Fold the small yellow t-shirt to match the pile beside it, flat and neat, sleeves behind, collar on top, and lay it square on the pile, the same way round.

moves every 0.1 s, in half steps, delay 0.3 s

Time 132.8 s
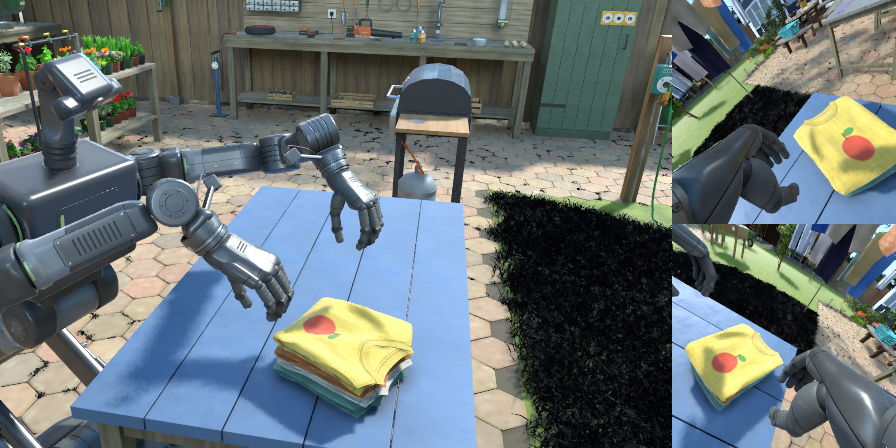C525 R475624443508598516598495481035t515522624i521572625m504572625r488573621l473574609e378601406 L513625504497600491419503559036t515479624i521428625m504428625r488428622l472425609e469608591

L505496547500492500500 B500500480
R497498499 L506498549500492500500 B500500479
L507498551500492500500 B500500479
L507498551500492500500 B500500478
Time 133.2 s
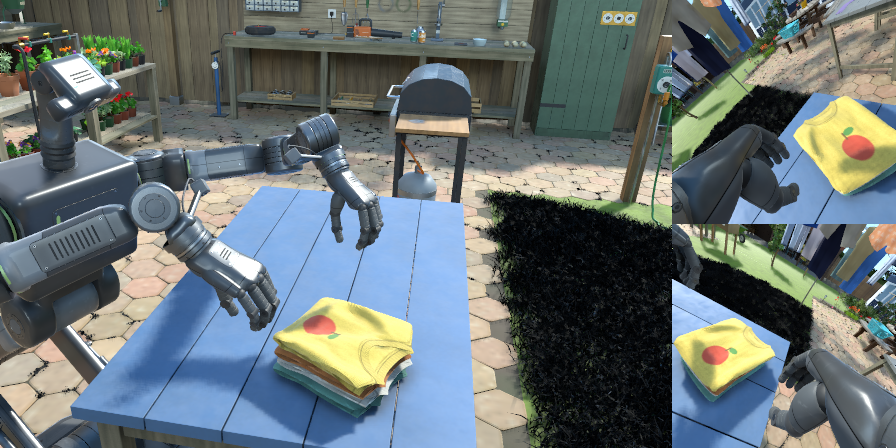C525 R471624437509598516597495476035t515522624i521572625m504572625r488573621l473574609e373601405 L513625504498600491419504558036t515479624i521428625m504428625r488428622l472425609e470609591

L506498555500490500500 B500500477
L507498557500490500500e488498544 B500500476
L507496557500490500500 B500500476
L507496557500490500500 B500500476
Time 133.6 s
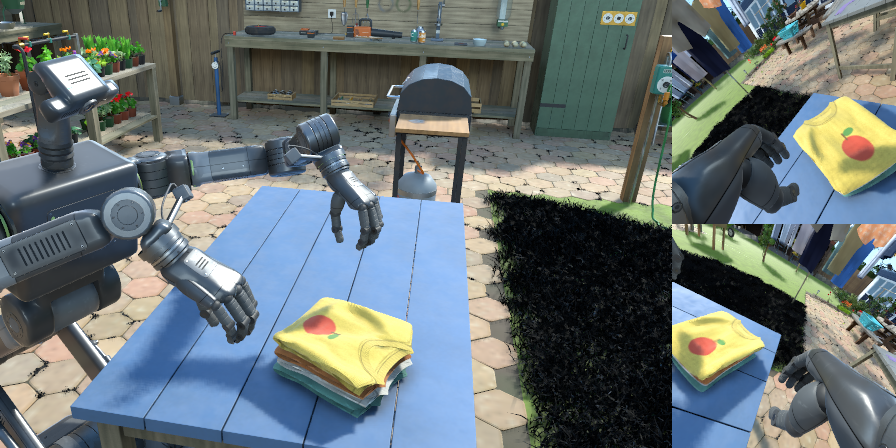C525 R464624428510598515595495469035t515522624i521572625m504572625r488573621l473574609e362601404 L513625504498599490419504559036t515479624i521428625m504428625r488428622l472425609e472610592

L507496557500490500500 B500500476
L507498557503490501500 B500500476
L507498559503490501500 B500500475
L507498557500490500500 B500500476
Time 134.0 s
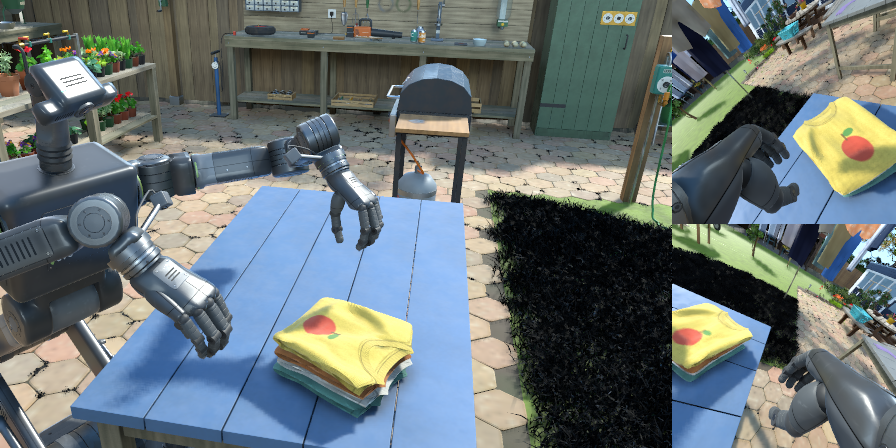C525 R457624421511598514593495463035t515522624i521572625m504572625r488573621l473574609e355601403 L513624504498599490419504559036t515479624i521428625m504428625r488428622l472425609e474610592

L506498555500490500500 B500500477
L505496553500490500500 B500500477
L505496553500490500500 B500500477
L505498553500492500500 B500500478
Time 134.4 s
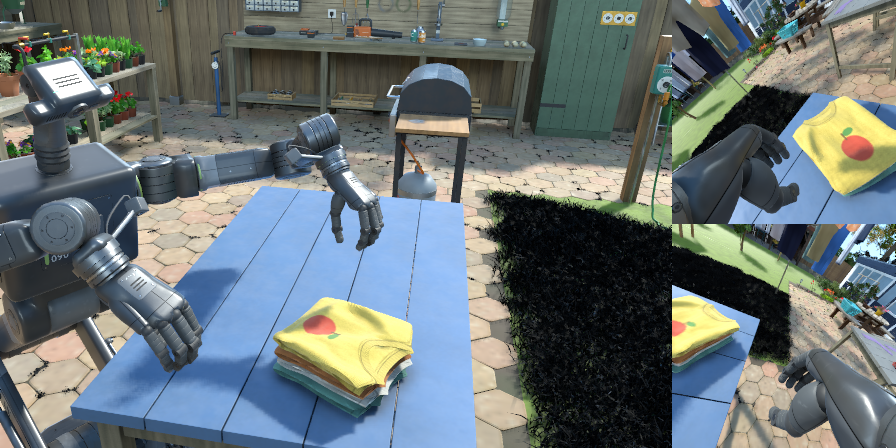C525 R448624413512598513590495456035t515522624i521572625m504572625r488573621l473574609e346601403 L513625504497600491419503559036t515479624i521428625m504428625r488428622l472425609e475612592

L507498551500492500500 B500500479
L505496547500492500500 B500500480
L505496545502492499500 B500500480
L504498543502492499500 B500500482
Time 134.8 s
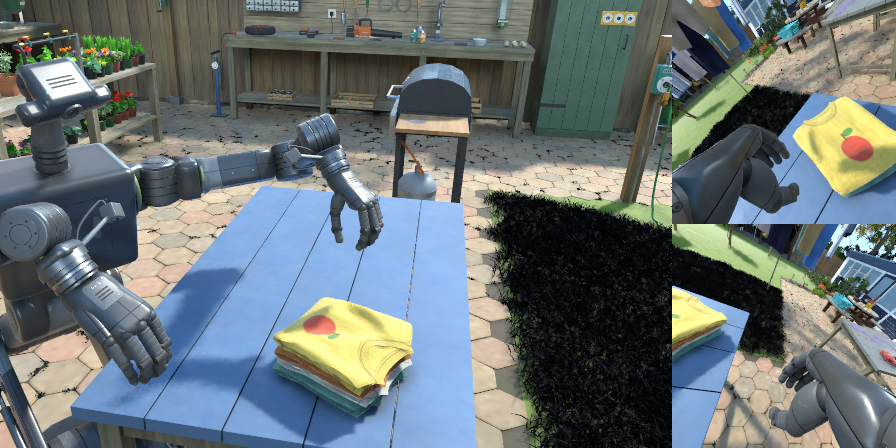C525 R440624407513598513587495450035t515522624i521572625m504572625r488573621l473574609e337601403 L513625504497599490419503559036t515479624i521428625m504428625r488428622l472425609e476613591

L505498539500492500500 B500500483
L504496537500494500500 B500500484
L503496535500494500500 B500500485
L502498531500494500500 B500500487
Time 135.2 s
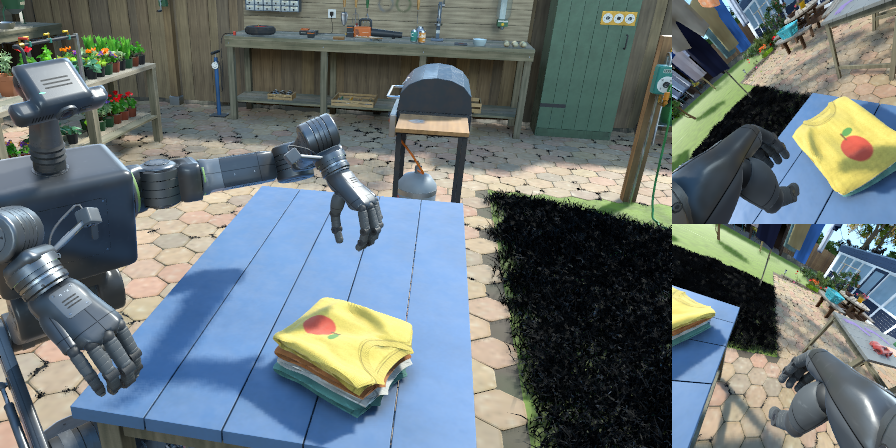C525 R432624401513598512583495445035t515522624i521572625m504572625r488573621l473574609e329601404 L513625504497600491419503559036t515479624i521428625m504428625r488428622l472425609e476613591

L501498527 B500500489
L501496523500496500500 B500500490
L501496521 B500500492
L499498515 B500500493
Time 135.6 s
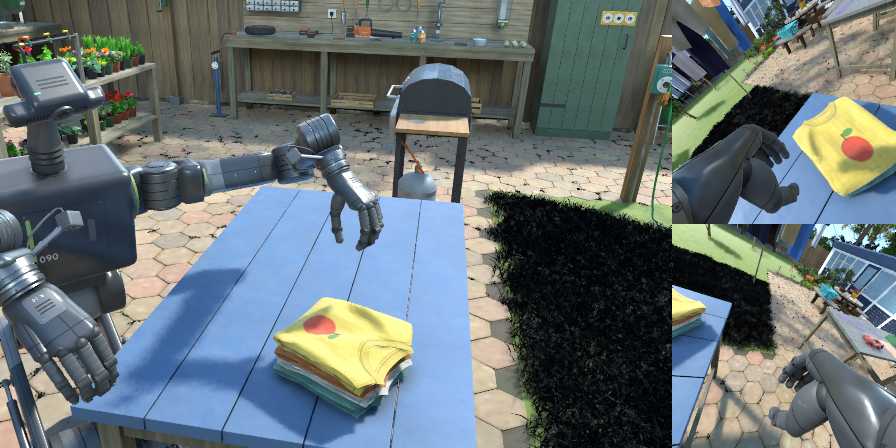C525 R426624398514598511581495441035t515522624i521572625m504572625r488573621l473574609e323601406 L513625503497600491419503559036t515479624i521428625m504428625r488428622l472425609e476614590

L499498511500498500500 B500500495
L501496508 B500500496
hold
L497496503
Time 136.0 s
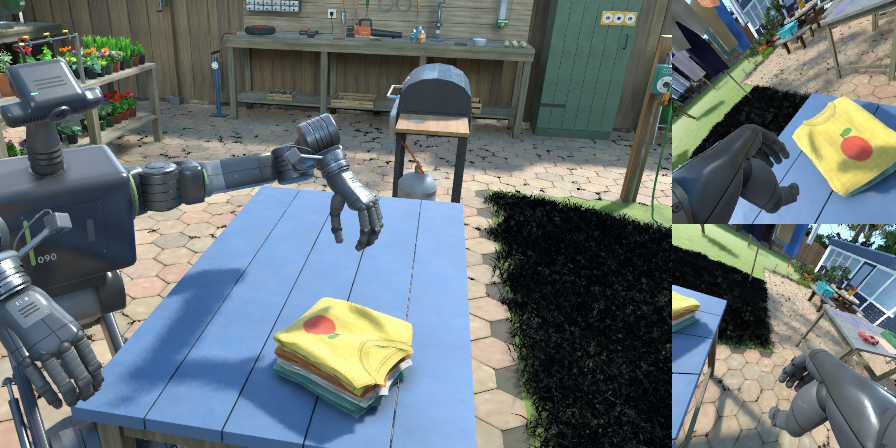C525 R422624396514598511579495439035t515522624i521572625m504572625r488573621l473574609e319601406 L513625503497600491420503559036t515479624i521428625m504428625r488428622l472425609e476614590

hold
hold
hold
L501498497501506497500t500504500i500496500m500496500r500495500l500496500
